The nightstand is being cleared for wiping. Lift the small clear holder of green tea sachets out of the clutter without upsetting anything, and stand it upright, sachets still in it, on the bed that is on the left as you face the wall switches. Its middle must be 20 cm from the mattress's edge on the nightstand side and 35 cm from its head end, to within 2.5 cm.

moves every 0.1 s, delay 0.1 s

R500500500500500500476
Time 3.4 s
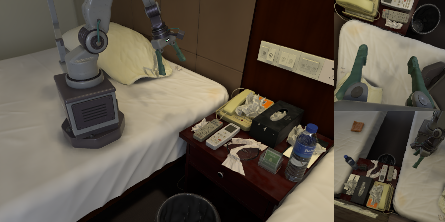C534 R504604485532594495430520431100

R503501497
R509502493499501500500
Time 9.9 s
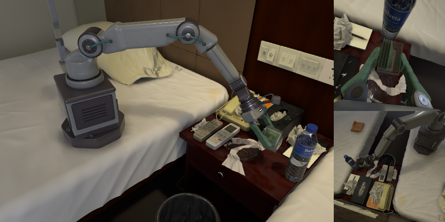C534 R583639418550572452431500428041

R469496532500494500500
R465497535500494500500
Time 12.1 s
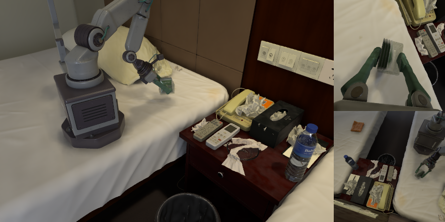C534 R496639507568572516523500403041

R483522517500491501500
R493521507500496501500
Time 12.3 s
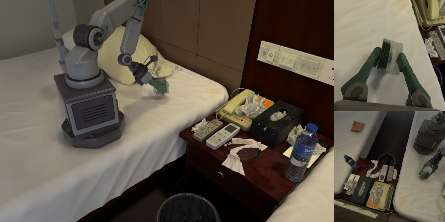C534 R492644512566572521530499405041

R498516502
R500511500
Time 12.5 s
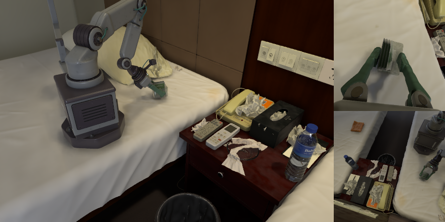C534 R491648512566572522532500405041

hold
R500501500
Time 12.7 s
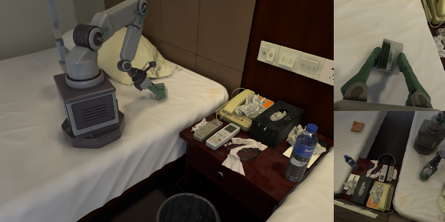C534 R492649512566572522532500405041

R500501500500500500500
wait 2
R500501500500500500540
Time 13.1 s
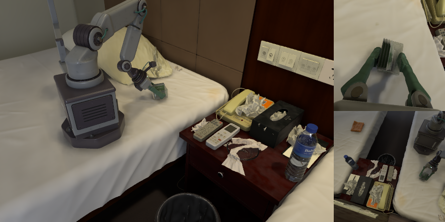C534 R492649512566572522532500405041

R500501500500500500540
R500501500500500500540
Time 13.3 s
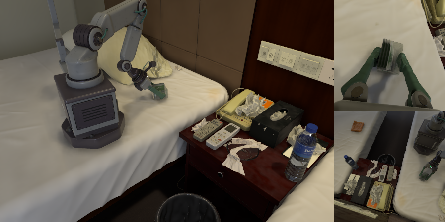C534 R491649512566572522532500405046

R500500499500500500536
hold
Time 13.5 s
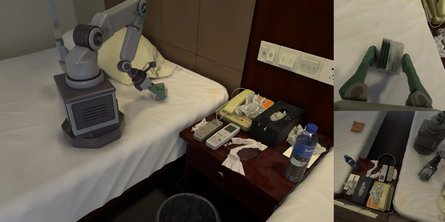C534 R491649512566572522532500405084

R500500500
hold
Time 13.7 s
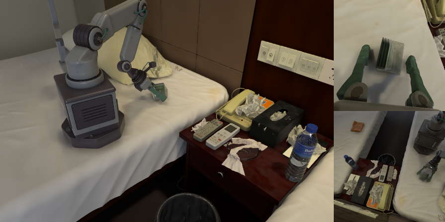C534 R491649512566572522532500405090

R500496500499500502500
R500491500497500503500
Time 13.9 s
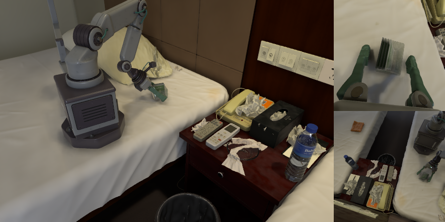C534 R491649512566572522532500405090

R500484500495500505500
R499478499492500507500
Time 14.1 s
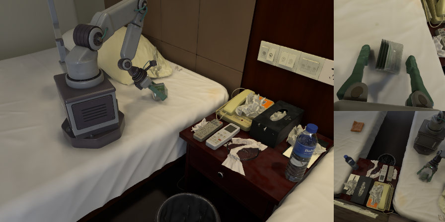C534 R491646512564575520532498405090

R497470498490500509500
R496464498489500511500
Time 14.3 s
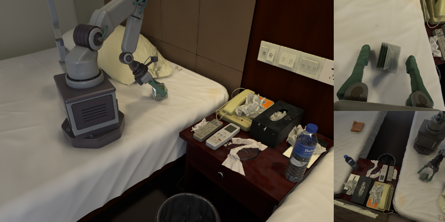C534 R491641512559580514532493405090

R494465497490500510500
R493469497492500508500
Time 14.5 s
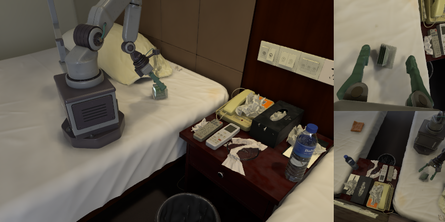C534 R490632511552585508533489406090

R493477498495500505500
R495485499498500503500
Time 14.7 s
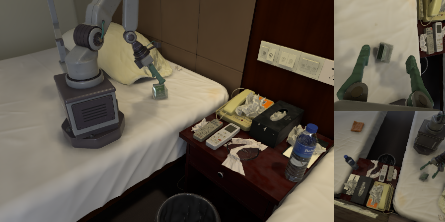C534 R488626511547588504534486407090

R498493499
R500499499499500500500
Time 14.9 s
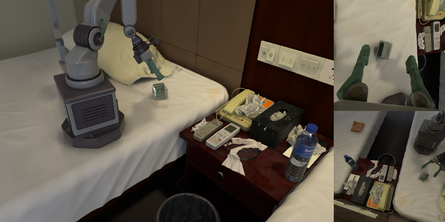C534 R487623510546589503534486407090

hold
R500500500
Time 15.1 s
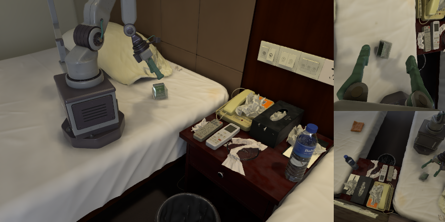C534 R487623510546589502534485407090

hold
hold
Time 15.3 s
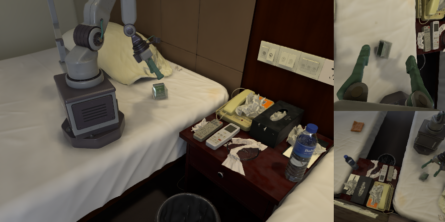C534 R487623510546589502534485407090

hold
hold
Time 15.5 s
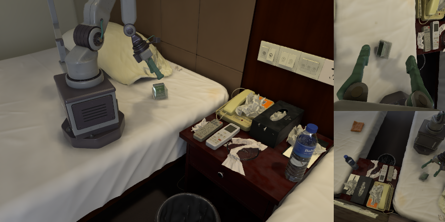C534 R487623510546589502534485407090

hold
hold
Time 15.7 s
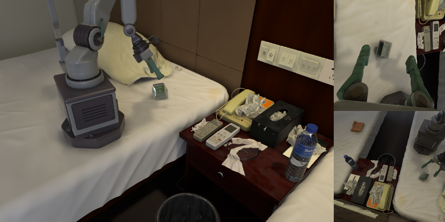C534 R487623510546589502534485407090

hold
hold
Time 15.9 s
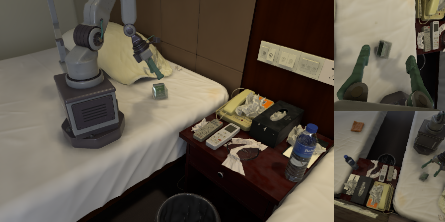C534 R487623510546589502534485407090

done
